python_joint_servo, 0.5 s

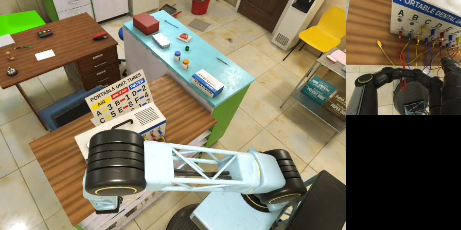R joints -54 61 -7 114 90 -24 53, 543 330 176, 44 -26 -86, -11 -97 23, 0, tips 0 -11 157, 30 102 173, 0 6 159, -30 95 176. Torso joints 901. Base. Camera 147 449 1303, 36 -47 -80, -70 -71 9
arm.servo_j([-0.946, 1.059, -0.126, 1.998, 1.574, -0.412, 0.925])
arm.gripper.move(0.000)
arm.move_thumb(0.000, -0.011, 0.157)
arm.move_index(0.030, 0.102, 0.173)
arm.move_middle(0.000, 0.006, 0.159)
arm.move_ring(-0.030, 0.095, 0.176)
torso.move(0.901)
base.move(0.000, 0.000, 0.000)

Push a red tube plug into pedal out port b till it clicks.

arm.servo_j([-0.729, 0.909, -0.032, 2.018, 1.795, -0.321, 0.550])
arm.move_thumb(0.000, 0.002, 0.148)
arm.move_index(0.030, 0.098, 0.175)
arm.move_middle(0.000, -0.016, 0.143)
